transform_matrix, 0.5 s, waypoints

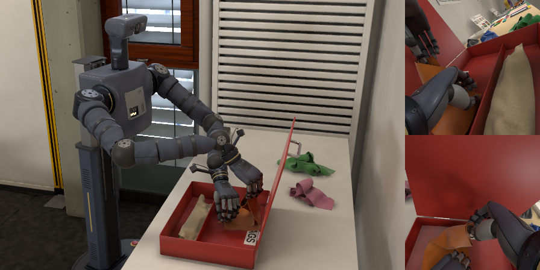R 707 -134 949, 3 24 -97, 99 -13 0, 0, tips 16 43 123, 22 56 126, 4 54 124, -13 49 122, -28 51 109. L 602 -161 825, 14 -36 -92, -76 56 -33, 18, tips 16 -31 124, 21 -64 125, 4 -63 125, -13 -64 122, -28 -66 110. Base. Camera 1249 -1487 1747, -45 81 -38, 88 48 0
right matrix: 0.129 0.991 0.031 0.707 0.963 -0.133 0.236 -0.134 0.238 -0.001 -0.971 0.949; gripper: 0.000; thumb: 0.016 0.043 0.123; index: 0.022 0.056 0.126; middle: 0.004 0.054 0.124; ring: -0.013 0.049 0.122; little: -0.028 0.051 0.109
left matrix: -0.635 -0.760 0.140 0.602 -0.748 0.559 -0.358 -0.161 0.194 -0.332 -0.923 0.825; gripper: 0.018; thumb: 0.016 -0.031 0.124; index: 0.021 -0.064 0.125; middle: 0.004 -0.063 0.125; ring: -0.013 -0.064 0.122; little: -0.028 -0.066 0.110
base: 0.000 0.000 0.000

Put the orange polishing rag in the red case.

right matrix: 0.076 0.997 0.015 0.714 0.968 -0.077 0.237 -0.094 0.238 -0.004 -0.971 0.949; thumb: 0.017 0.058 0.117; index: 0.020 0.044 0.121; middle: 0.004 0.050 0.122
left matrix: -0.598 -0.786 0.160 0.610 -0.778 0.520 -0.353 -0.127 0.194 -0.335 -0.922 0.825; thumb: 0.015 -0.031 0.124; little: -0.028 -0.066 0.109
base: 0.000 0.000 -0.039
